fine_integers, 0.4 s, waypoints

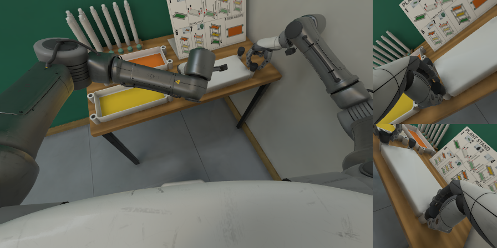R 680 -384 70, 0 0 -100, 70 72 0, 28, tips 15 27 134, 26 72 136, 7 72 135, -10 44 71. L 585 -71 71, 0 -1 -100, -96 -27 0, 28, tips 15 -27 134, 26 -72 135, 7 -71 135, -11 -44 71. Base. Head -6 61. Camera 120 -9 588, 47 -5 -88, -10 -100 0
67984,-38436,6961,-11829,-29095,73,2815,1475,2729,13392,2578,7167,13558,688,7160,13541,-1033,4357,7068,58515,-7090,7070,25033,-18950,112,2830,1469,-2703,13418,2603,-7160,13549,689,-7146,13500,-1050,-4357,7090,0,0,0,-988,10695

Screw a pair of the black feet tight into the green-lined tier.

67881,-38396,6981,-18949,-24996,168,1126,1702,5134,12732,2380,6047,13244,580,5942,13126,-1032,4359,6543,58560,-7083,7071,19288,-24824,15,1120,1691,-5168,12735,2401,-6066,13229,590,-6299,13205,-1049,-4362,6573,-7,-11,-2,-989,10695
